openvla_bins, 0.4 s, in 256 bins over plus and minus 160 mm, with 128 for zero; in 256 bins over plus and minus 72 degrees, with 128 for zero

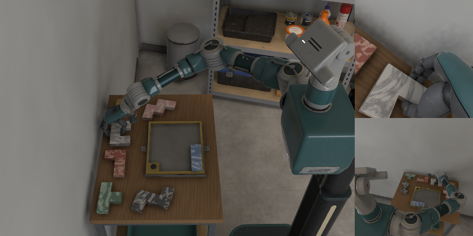R -248 58 1613, 0 68 74, -100 3 -2, 34, tips 15 25 123, 24 74 125, 6 74 125, -10 40 58, -22 40 53. Base. Camera 1241, -1 -68 -74

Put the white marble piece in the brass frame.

128 124 124 128 128 128 51 128 128 128 128 128 128 128 128 128 127 130 127 128 129 128 128 128 128
